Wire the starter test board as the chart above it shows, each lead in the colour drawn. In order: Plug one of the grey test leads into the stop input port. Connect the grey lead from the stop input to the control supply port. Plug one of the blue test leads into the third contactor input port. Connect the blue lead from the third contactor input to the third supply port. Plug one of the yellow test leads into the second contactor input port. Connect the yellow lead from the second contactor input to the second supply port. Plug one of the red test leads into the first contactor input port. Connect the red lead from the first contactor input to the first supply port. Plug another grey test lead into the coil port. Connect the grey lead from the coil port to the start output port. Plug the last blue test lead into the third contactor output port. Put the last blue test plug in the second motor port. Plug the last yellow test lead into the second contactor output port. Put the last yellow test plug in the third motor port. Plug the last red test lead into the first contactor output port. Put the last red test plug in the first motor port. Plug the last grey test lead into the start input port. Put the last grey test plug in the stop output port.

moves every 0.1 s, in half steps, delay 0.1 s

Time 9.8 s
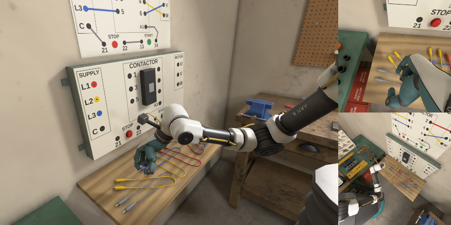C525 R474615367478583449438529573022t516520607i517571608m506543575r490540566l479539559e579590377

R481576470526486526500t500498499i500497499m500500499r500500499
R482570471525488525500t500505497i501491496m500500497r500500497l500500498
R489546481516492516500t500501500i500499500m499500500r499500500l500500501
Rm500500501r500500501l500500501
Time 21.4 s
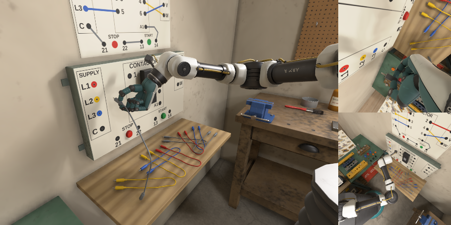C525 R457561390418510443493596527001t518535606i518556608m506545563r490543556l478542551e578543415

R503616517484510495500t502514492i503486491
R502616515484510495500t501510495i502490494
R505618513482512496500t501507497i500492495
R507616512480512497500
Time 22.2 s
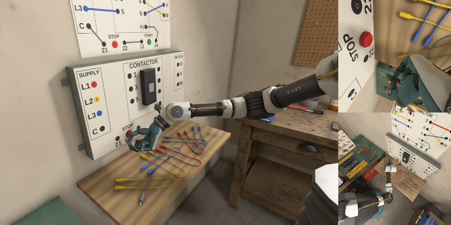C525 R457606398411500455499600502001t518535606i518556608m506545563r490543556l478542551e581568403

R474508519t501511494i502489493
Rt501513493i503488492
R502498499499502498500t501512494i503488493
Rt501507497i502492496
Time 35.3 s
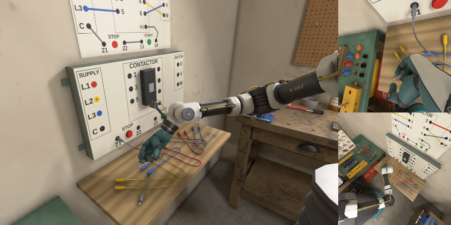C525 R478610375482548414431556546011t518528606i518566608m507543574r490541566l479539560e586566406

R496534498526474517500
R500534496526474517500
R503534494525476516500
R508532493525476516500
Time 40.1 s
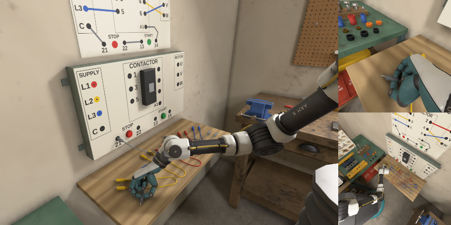C525 R472643368495587451400499510000t518535606i519556608m507544565r490541558l479540553e578589379

hold
Rm500501499r499501499l500501499
hold
R506494494
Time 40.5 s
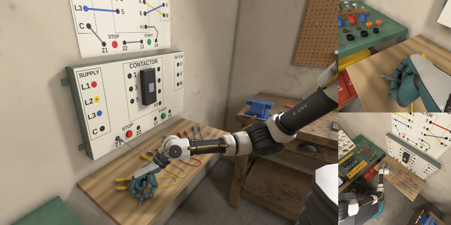C525 R472643368495587451400499510000t518535606i519556608m507544563r490542556l479541552e578589379

R514488488
R520480482
R523474480
R523466480
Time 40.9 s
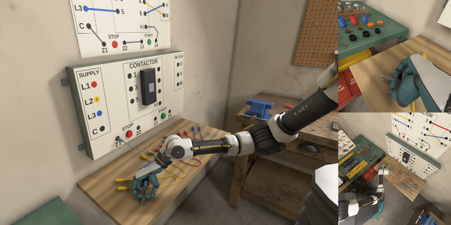C525 R475642366495587451400500510001t518535606i519556608m507545563r489543556l478541551e581589380

R520458482
R514448488
R508444493
R501440497497502499500
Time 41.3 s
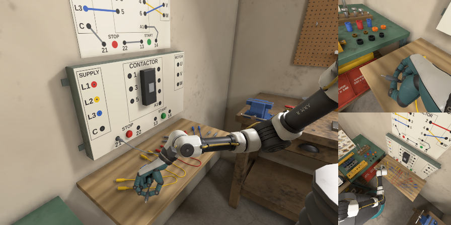C525 R478634363494587451400499510001t518535606i519556608m507545563r489543556l478541551e586588384

R493436504494510497500
R491434505491518496500
R497434502487526493500
R501436497484532493500
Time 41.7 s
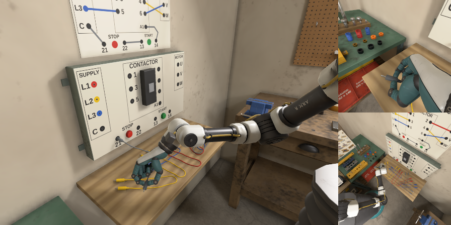C525 R477622364493585448401501516001t518535606i519556608m507545563r489543556l478541551e586584390

R503436498483536494500
R502434496483536494500
R503436498482534492500
R501434497482534492500
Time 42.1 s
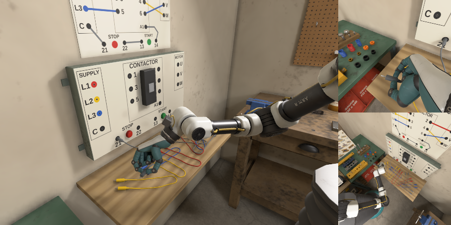C525 R478610363483580442408509538001t518535606i519556608m507545563r489543556l478541551e588580395

R501436497483534491500
R501434497483534491500
R501434497483536491500
R502436496484536493500
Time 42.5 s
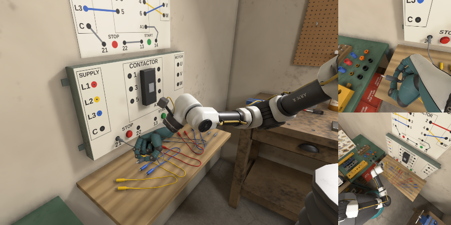C525 R477597363473574438420520557001t518535606i519556608m507545563r489543556l478541551e588575399

R502436496483534494500
R498452501483534494500
R487474510483534491500
R479494516483534491500
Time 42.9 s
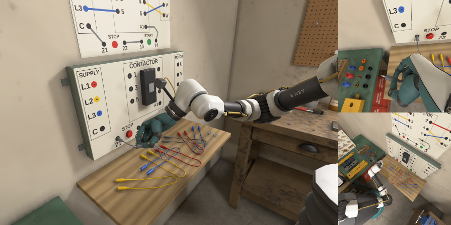C525 R477585364461568437437531572001t518535606i519556608m507545563r489543556l478541551e585571402

R474502519483534491500
R473506522484534493500
R473508522484536493500
R475508521484536493500
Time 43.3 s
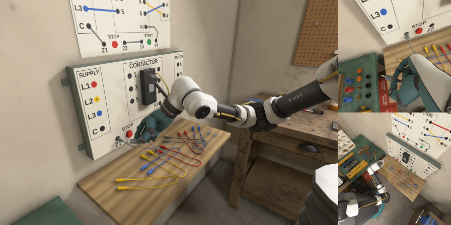C525 R473585367452563439455542579001t518535606i519556608m507545563r489543556l478541551e579577395

R475506521484536493500
R476506523484534493500
R476506523483534491500
R475506521484534493500
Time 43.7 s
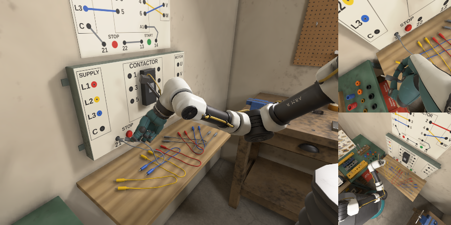C525 R467587373440559447480554582001t518535606i519556608m507545563r489543556l478541551e573581387

R475504521483536494500
R475504521483536494500
R476504523484536493500
R475504521484534493500
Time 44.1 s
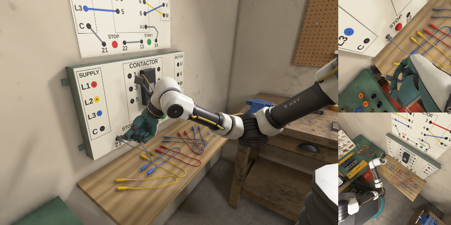C525 R461588378431557455503564577001t518535606i519556608m507545563r489543556l478541551e566582382

R475504521484534493500
R475504521483536491500
R475504521483536491500
R475504521484534493500
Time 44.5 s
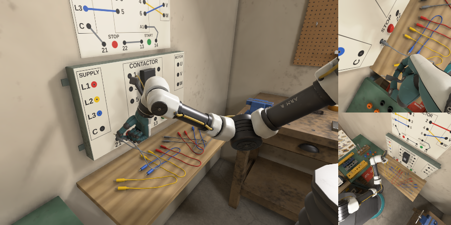C525 R455590384424556466524572565001t518535606i519556608m507545563r489543556l478541551e558581376

R475504521485532494500
R471502526488526495500
R462498531494516497500
R467496528
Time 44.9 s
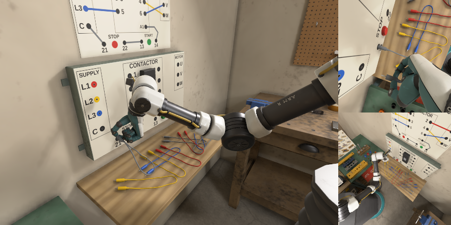C525 R449592389421557477540576550001t518535606i519556608m507545563r489543556l478541551e550577372

R483496514500502500500
hold
hold
hold
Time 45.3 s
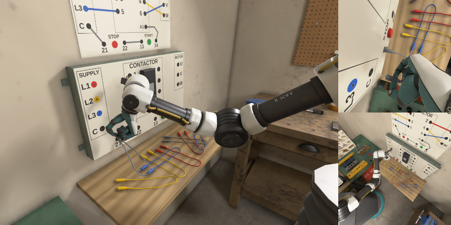C525 R444592393421557479542577548001t518535606i519556608m507545563r489543556l478541551e545573371

hold
hold
hold
hold
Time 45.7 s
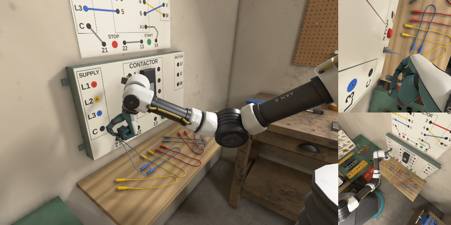C525 R445592393421557479542577548001t518535606i519556608m507545563r489543556l478541551e546573371

R503496498
hold
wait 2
R490496506499498498500
R478498515497494495500
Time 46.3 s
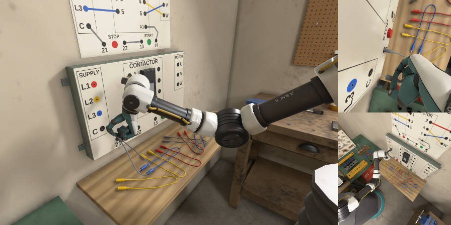C525 R445592393421557479542577548001t518535606i519556608m507545563r489543556l478541551e546573371

R473496518497494495500
R479498516498496497500
R485496511499498498500
R494496506
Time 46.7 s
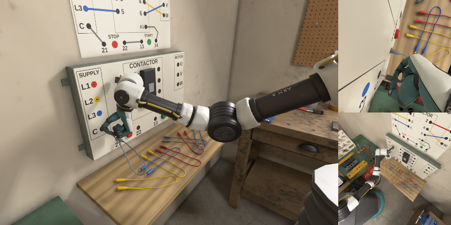C525 R440592396423559475543576548001t518535606i519556608m507545563r489543556l478541551e540567369

R498494501
hold
hold
R509496495
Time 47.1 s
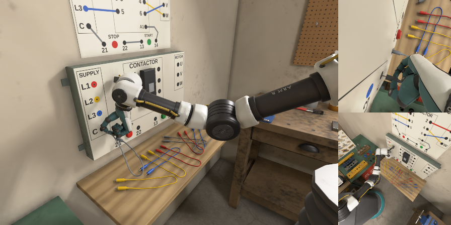C525 R439592397423559475543576548001t518535606i519556608m507545563r489543556l478541551e538565369

R511496491
R511496491
hold
hold
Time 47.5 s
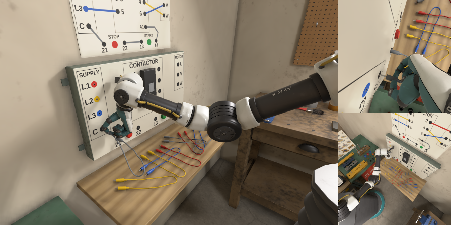C525 R440592396423559475543576548001t518535606i519556608m507545563r489543556l478541551e540567369

hold
R500494500
R498494504
R496494505
R496496505
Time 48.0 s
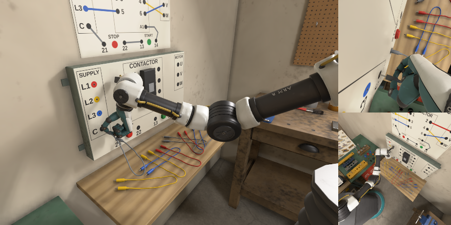C525 R439592396423559475543576548001t518535606i519556608m507545563r489543556l478541551e539566369

hold
hold
hold
hold
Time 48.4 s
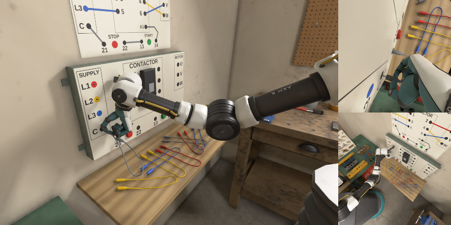C525 R438592397423559475543576548001t518535606i519556608m507545563r489543556l478541551e538565369

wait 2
R508496493
R511496491
R511496491
hold
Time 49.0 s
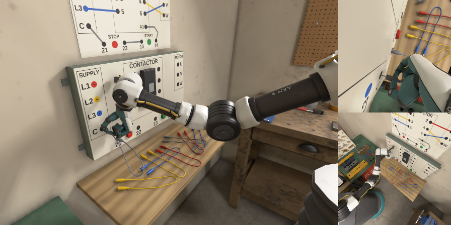C525 R439592396423559475543576548001t518535606i519556608m507545563r489543556l478541551e539566369

hold
hold
hold
R500496500497502499500
R498494501
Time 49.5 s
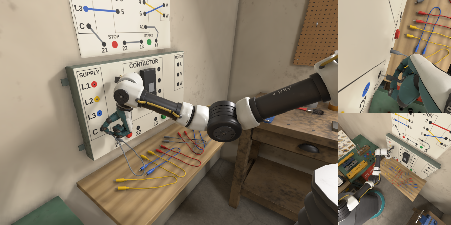C525 R440592396423559475543576548001t518535606i519556608m507545563r489543556l478541551e540567369

R497494502
R497496502
R498496501
hold
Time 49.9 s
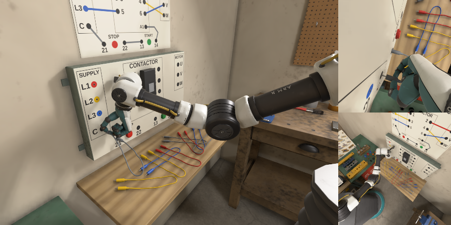C525 R438592397423559475544577547001t518535606i519556608m507545563r489543556l478541551e538565369

hold
hold
R507496496
R511496491
R511496491
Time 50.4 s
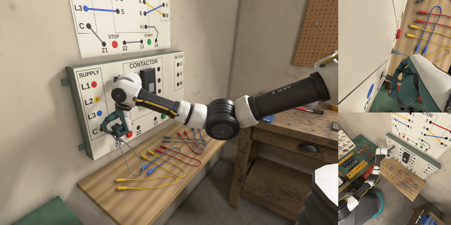C525 R439592397423559475544577547001t518535606i519556608m507545563r489543556l478541551e538565369

hold
hold
hold
R500496500
R497498502503498501500
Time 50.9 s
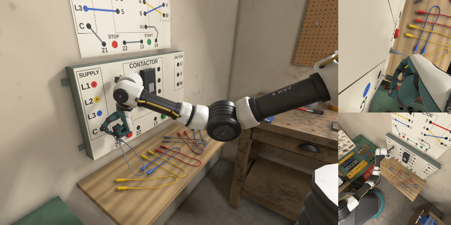C525 R440592396423559475544577547001t518535606i519556608m507545563r489543556l478541551e539566369

R497498502
R498496501
R501494502
hold
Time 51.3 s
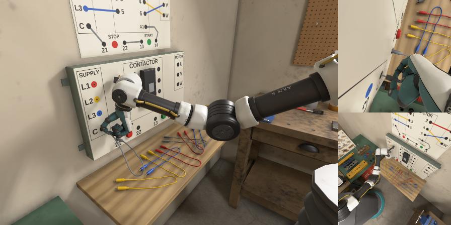C525 R439592397423559475543576548001t518535606i519556608m507545563r489543556l478541551e538565369

R502496499
hold
hold
hold
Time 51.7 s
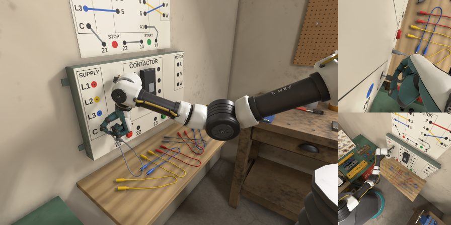C525 R438592397423559475543576548001t518535606i519556608m507545563r489543556l478541551e538565369

R503494501
R502494503
R498494505
R495494507
R493494508
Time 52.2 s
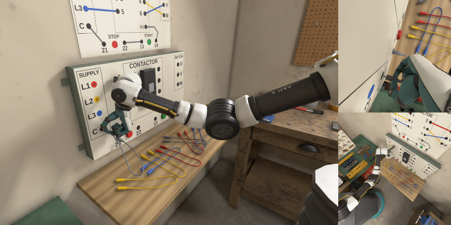C525 R438592398424559475543576548001t517535606i519556608m507545563r489543556l478541551e538564369

R492494509
hold
hold
hold
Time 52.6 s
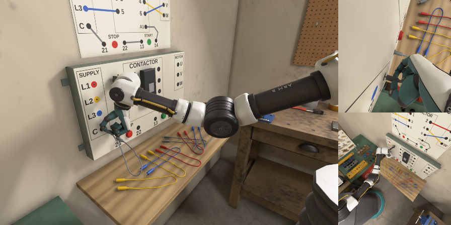C525 R437592398424559475543576548001t517535606i519556608m507545563r489543556l478541551e536563369

R498494501t502512494i502488493
R500494500t501504498i501496498
R502494499t500499500i500501500
R504494495t500497500i499503500
R510498485t500495502i499503500
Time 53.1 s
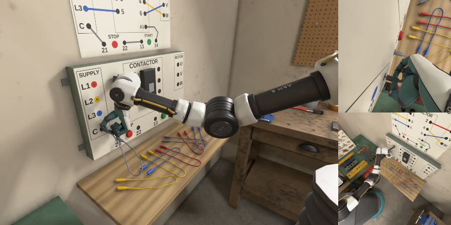C525 R437592399423559475543576548002t516534606i519557608m507545563r489543556l478541551e537563369

R515500478t500497501
R514498480t500500499
R508496491i500502500m500499503r500499502l500499501
Rt501501499m500499506r501497503l500499504
